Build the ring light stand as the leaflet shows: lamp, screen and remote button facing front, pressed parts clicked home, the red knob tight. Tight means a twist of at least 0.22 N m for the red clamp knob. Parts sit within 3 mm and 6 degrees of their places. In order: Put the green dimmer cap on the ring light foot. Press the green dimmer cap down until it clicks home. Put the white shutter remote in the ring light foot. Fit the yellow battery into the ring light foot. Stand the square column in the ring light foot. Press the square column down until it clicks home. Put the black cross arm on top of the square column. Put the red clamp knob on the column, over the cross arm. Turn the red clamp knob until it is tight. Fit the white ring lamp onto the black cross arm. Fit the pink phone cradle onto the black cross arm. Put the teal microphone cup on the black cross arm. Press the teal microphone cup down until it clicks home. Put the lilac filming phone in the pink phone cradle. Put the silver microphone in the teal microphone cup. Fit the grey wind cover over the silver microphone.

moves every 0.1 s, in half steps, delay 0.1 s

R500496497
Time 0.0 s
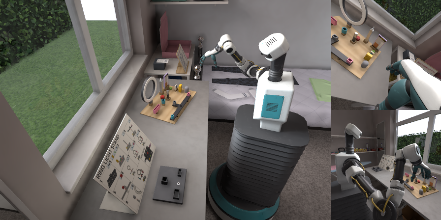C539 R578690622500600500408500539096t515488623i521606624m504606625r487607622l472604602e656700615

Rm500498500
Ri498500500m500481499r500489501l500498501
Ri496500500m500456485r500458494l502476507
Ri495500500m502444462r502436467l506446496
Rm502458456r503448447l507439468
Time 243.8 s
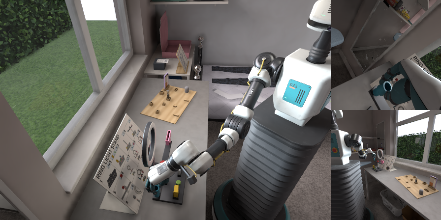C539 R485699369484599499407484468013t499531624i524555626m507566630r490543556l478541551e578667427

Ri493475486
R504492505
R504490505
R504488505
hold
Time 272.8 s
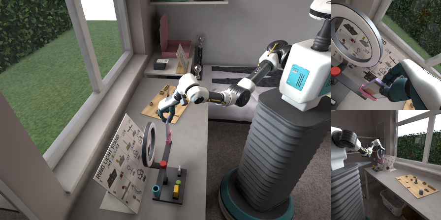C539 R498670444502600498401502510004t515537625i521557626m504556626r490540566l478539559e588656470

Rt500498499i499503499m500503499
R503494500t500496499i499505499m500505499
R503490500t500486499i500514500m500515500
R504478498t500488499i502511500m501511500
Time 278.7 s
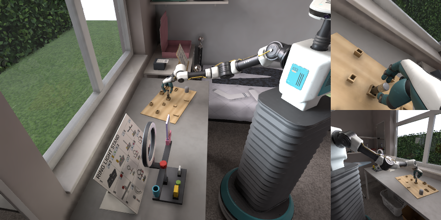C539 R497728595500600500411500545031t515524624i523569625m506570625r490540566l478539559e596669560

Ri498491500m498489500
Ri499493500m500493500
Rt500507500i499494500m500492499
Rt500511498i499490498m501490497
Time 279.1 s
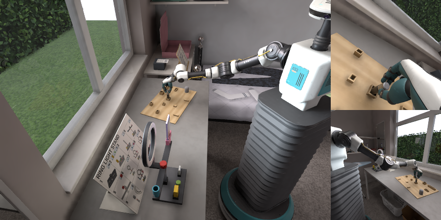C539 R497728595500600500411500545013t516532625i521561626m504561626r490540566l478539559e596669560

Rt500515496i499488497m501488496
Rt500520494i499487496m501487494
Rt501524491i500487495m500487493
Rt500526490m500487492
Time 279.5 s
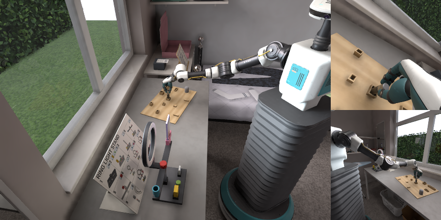C539 R497728595500600500411500545011t516531626i521557626m504557626r490540566l478539559e596669560

hold
hold
R504482498
R504470498
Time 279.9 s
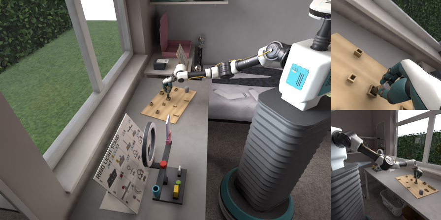C539 R497728595500600500411500545008t516533625i523556626m502558626r490540566l478539559e596669560

R504464498
R504464495
R503466490
R502466477500498500500
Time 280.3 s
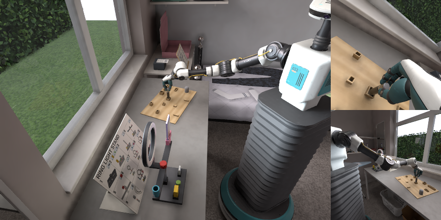C539 R497722595500600500411500545008t516533625i523556626m502558626r490540566l478539559e599667564

R500464458500494500500
R501462441500492500500
R505458425500492500500
R512456412500490500500
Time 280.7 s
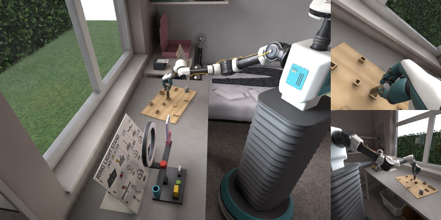C539 R497716587500600500409500542008t516533625i523556626m502558626r490540566l478539559e600667566

R523458406500490500500
R535462407500490500500
R539464415501490498500
R538462424500490500500
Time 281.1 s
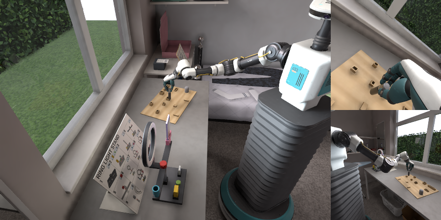C539 R502707566499600501406499534008t516533625i523556626m502558626r490540566l478539559e606669569

R532464435500492500500
R526468447500492500500
R518472458
R511478471500496497500
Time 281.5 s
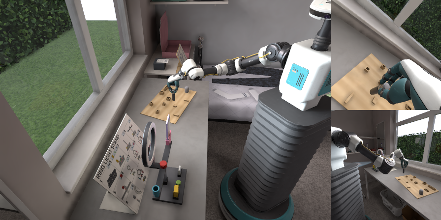C539 R508701554499600502404498529008t516533625i523556626m502558626r490540566l478539559e608670570

R507486483
hold
R501496498
hold
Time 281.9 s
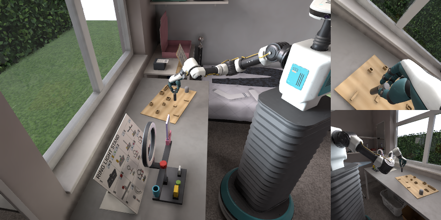C539 R510698550500600501404500528008t516533625i523556626m502558626r490540566l478539559e608670570

B501501501
B506503507
B515508519
B525513531
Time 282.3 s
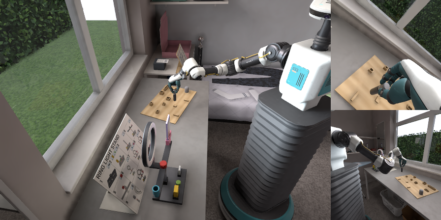C539 R509698548500600501404500527008t516533625i523556626m502558626r490540566l478539559e606670568

B534518541
B539521547
R496498492502500501500 B541522549
B539521547
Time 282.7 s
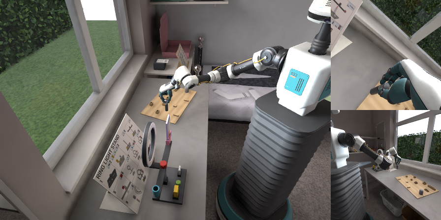C539 R492698516500600501401500515008t516533625i523556626m502558626r490540566l478539559e587671546

B533518541
B525514533
B515508520
hold
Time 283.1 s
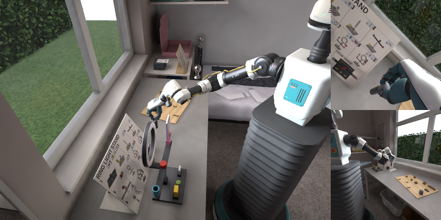C539 R479698479499600502400499503008t516533625i523556626m502558626r490540566l478539559e569670524

hold
hold
hold
hold
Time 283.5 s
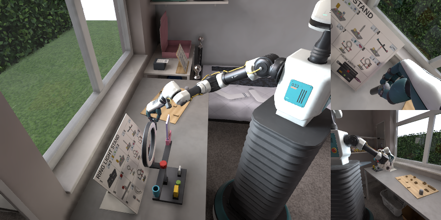C539 R478698477499600501400499501008t516533625i523556626m502558626r490540566l478539559e568669522

R500496490
hold
hold
hold
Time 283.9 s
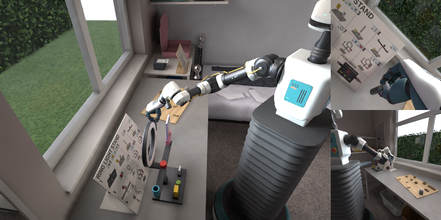C539 R478698476499600501400499501008t516533625i523556626m502558626r490540566l478539559e568670521

hold
R499480487500498500500
R494460471498496499500
R490444456497496500500
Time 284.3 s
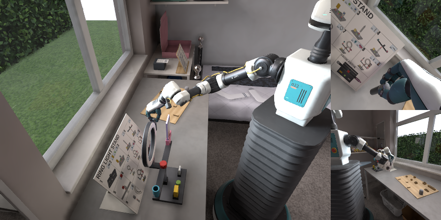C539 R478697476499600501400499501008t516533625i523556626m502558626r490540566l478539559e567670520

R487434446497494500500
R484426437498492499500
R480422429498492499500
R479424423497492500500
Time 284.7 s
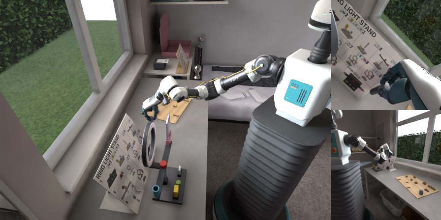C539 R474682463500600499400500496008t516533625i523556626m502558626r490540566l478539559e558673497

R478426418497492500500
R479430416499492502500
R480432414499492502500
R482434413497494500500
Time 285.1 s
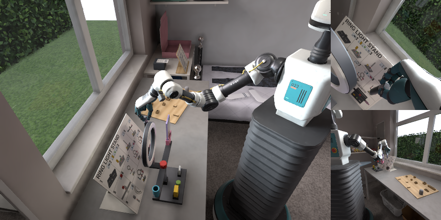C539 R469667445500600497401500490008t516533625i523556626m502558626r490540566l478539559e551666471

R482436413498494499500
R483434414500494500500
R486432416499492502500
R488426417499492502500
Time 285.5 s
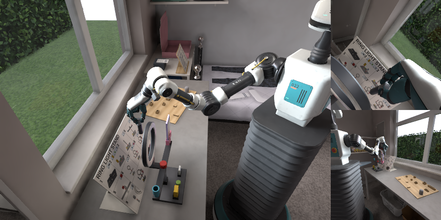C539 R465656429501600496401501486008t516533625i523556626m502558626r490540566l478539559e549655455

R491424420499494502500
R499422420499494502500
R505426417499494502500
R514438412500494503500
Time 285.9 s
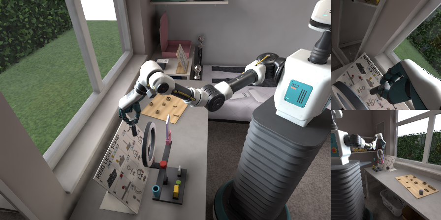C539 R462640411501600496402501480008t516533625i523556626m502558626r490540566l478539559e548635441

R527458408500494503500
R541494409500494500500
R549526415500494500500
R551556426502494501500
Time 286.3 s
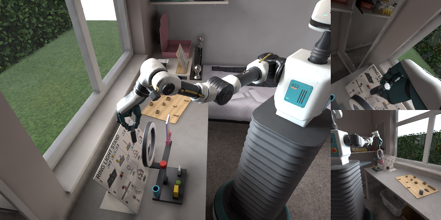C539 R467632391501600496403500476008t516533625i523556626m502558626r490540566l478539559e553621430

R551568436
R549580446502496501500
R546584454502494501500
R540586462502494501500
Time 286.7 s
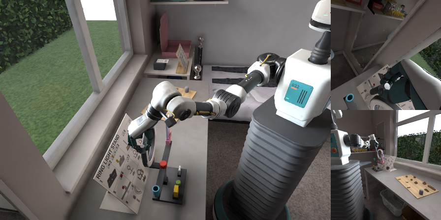C539 R477647377500600497404500472008t516533625i523556626m502558626r490540566l478539559e561634423

R534584470500494500500
R524576480500496500500
R515564489503498500500
R509548494503498500500
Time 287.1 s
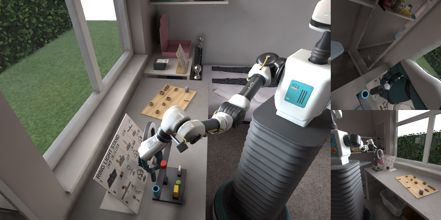C539 R483666370500600498405500468008t516533625i523556626m502558626r490540566l478539559e567647422

R505534496
R503516500
R504502501
hold
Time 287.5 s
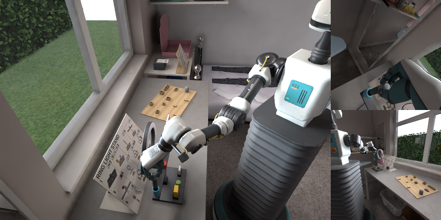C539 R484674369501600499405500467008t516533625i523556626m502558626r490540566l478539559e568651422

hold
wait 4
R503496502
hold
hold
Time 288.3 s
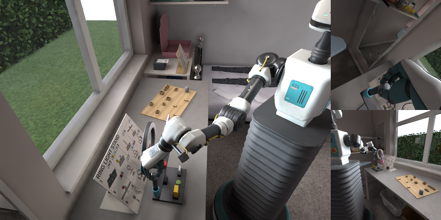C539 R484674370501600499405500467008t516533625i523556626m502558626r490540566l478539559e568651422

R503496500
R504500498
R504506498
R504510498500500503500
R503508500
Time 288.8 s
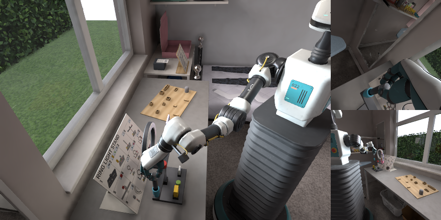C539 R484676370501600499405500468008t516533625i523556626m502558626r490540566l478539559e569651422

R504504498
R503504500
R504506501
R504508501
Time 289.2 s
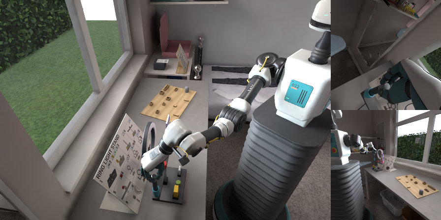C539 R484678369499600500405499468008t516533625i523556626m502558626r490540566l478539559e569653423

hold
R503500500
hold
hold
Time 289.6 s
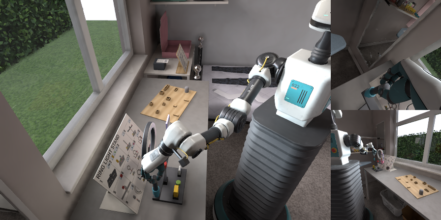C539 R484680369500600500405499468008t516533625i523556626m502558626r490540566l478539559e569654423

hold
R504504501
R504512501
R504516501
R503512500
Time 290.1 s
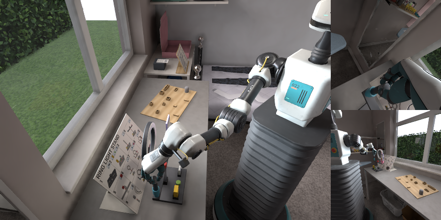C539 R484681369500600500405499468008t516533625i523556626m502558626r490540566l478539559e570654423

R503508500
R503504500
hold
hold
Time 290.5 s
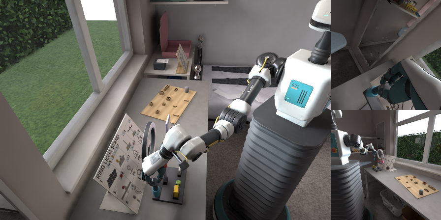C539 R484684369499600500405499468008t516533625i523556626m502558626r490540566l478539559e570655423

Rt497503499i499501500m501499500
Rt499501500m501500500
Rt500499500i500501500m500501500
R504496501t501498500i500502500m499502500
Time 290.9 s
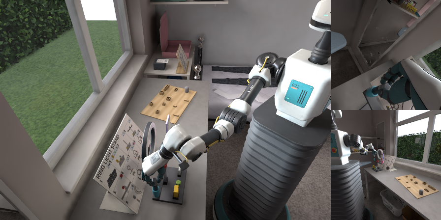C539 R484684369499600500405499468012t516532625i522558626m502560626r490540566l478539559e570655423

Rt500496499i500504499m499504499
R503492500t500485499i500518499m500516499
R503478500t499484499i501520499m502518499
R504462501t499488499i501515500m503513500
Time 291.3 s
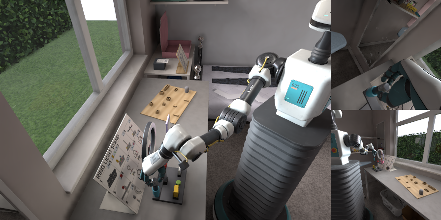C539 R484682369500600500405499468038t516520625i522572625m502573625r490540566l478539559e570655423

R503442507t499496500m504505500
R500428517500502500500
R496416536i501500500
R493410554500504500500
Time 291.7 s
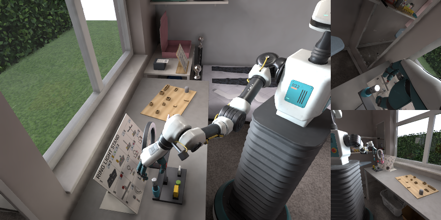C539 R483671372500600499405499468048t515515625i523578625m506578625r490540566l478539559e568652423

R490412569500504500500
R488420575500504500500
R486426581500504500500
R487434587501504498500
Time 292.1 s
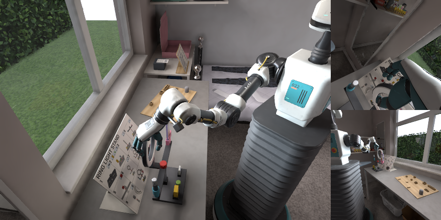C539 R480653387499600499404499471047t515515625i524578625m506578625r490540566l478539559e563649427

R488446595501504498500
R489460601500504500500
R489486603500504500500
R490508606502506501500
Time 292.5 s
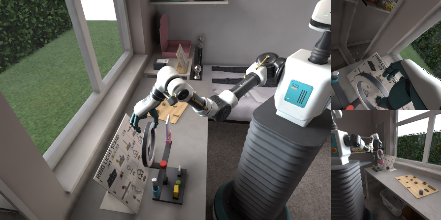C539 R477644408499600499403499474047t515515625i524578625m506578625r490540566l478539559e555649436

R492530603
R494544597501504498500
R496556588501504498500
R498562585500504500500
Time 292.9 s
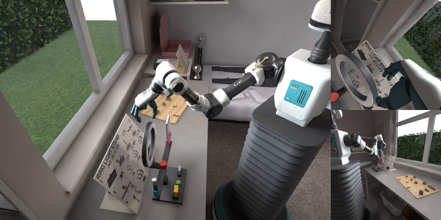C539 R475652430500600500403500477047t515515625i524578625m506578625r490540566l478539559e551658454

R499568583500504500500
R498570582500506500500
R499572580
R500570579500504500500
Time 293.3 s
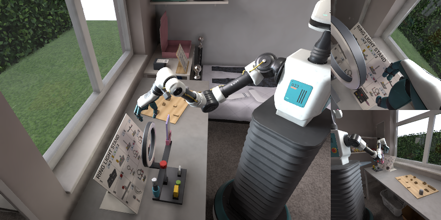C539 R474668448500600500402500481047t515515625i524578625m506578625r490540566l478539559e552669477

R500570579500504500500
R500572579500504500500
R499572580500504500500
R499570580499506502500
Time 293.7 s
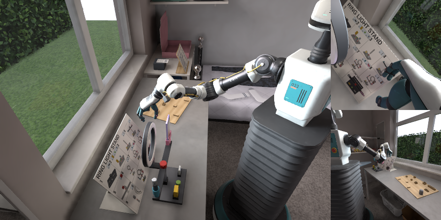C539 R473684465500600500401500483047t515515625i524578625m506578625r490540566l478539559e558671504

R498566582
R499566583500504500500
R498566585500504500500
R497566586500506500500
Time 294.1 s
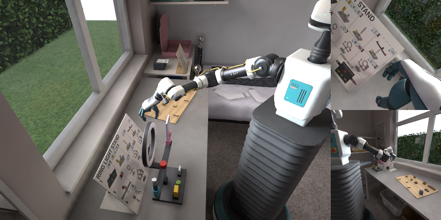C539 R472699483500600500401500486047t515515625i524578625m506578625r490540566l478539559e565663526

R497562586
R497560586500504500500
R496558591500504500500
R499554590502504501500
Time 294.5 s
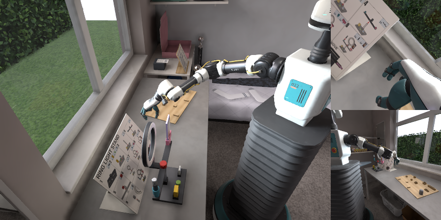C539 R471715505500600499401500490047t515515625i524578625m506578625r490540566l478539559e570653538

R499550590502504501500
R500546586500504500500
R501538574500504500500
R500528562502504501500
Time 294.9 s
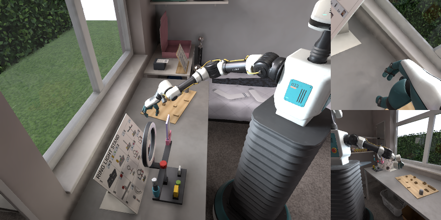C539 R470725522500600499400500493047t515515625i524578625m506578625r490540566l478539559e571653539

R500518547
R501512533
R503504517500502500500
hold
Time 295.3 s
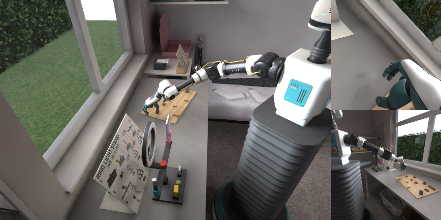C539 R469730532500600500400500494047t515515625i524578625m506578625r490540566l478539559e571656537

hold
hold
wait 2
R502494494
hold
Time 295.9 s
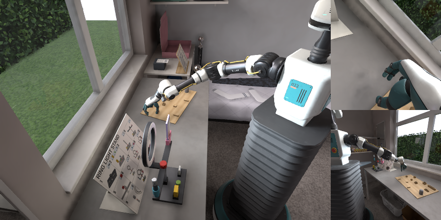C539 R469730532500600500400500495047t515515625i524578625m506578625r490540566l478539559e571656537

hold
hold
B500500497
B499498487
B498496472
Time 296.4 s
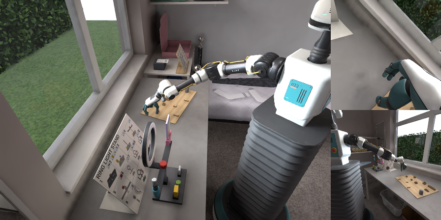C539 R469729532500600500400500495047t515515625i524578625m506578625r490540566l478539559e571656537

B497495457
B496494446
B495493438
B494492431
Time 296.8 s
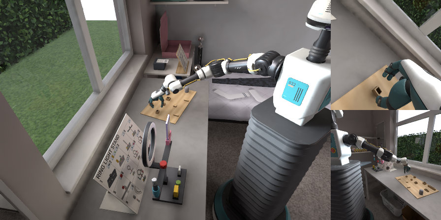C539 R480730555500600500400500507047t515515625i524578625m506578625r490540566l478539559e582656548

B494491428
R504494498 B494491429
B495492431
B495493439
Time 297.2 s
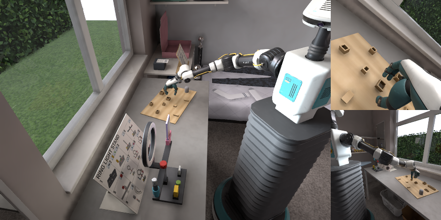C539 R507730594500600500404500528047t515515625i524578625m506578625r490540566l478539559e605656565

B496494448
B497495461
B498497474
B499499489
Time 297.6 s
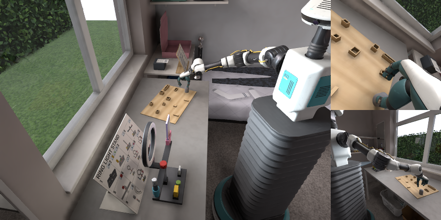C539 R533729618499600500410500543047t515515625i524578625m506578625r490540566l478539559e625656575

hold
hold
hold
hold
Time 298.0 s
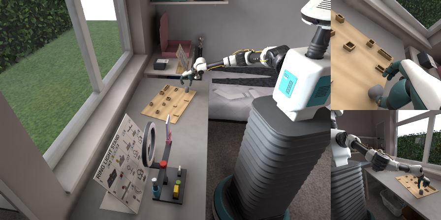C539 R536729621500600500411500545047t515515625i524578625m506578625r490540566l478539559e627656575

hold
R506510499
R509526501
R507538500
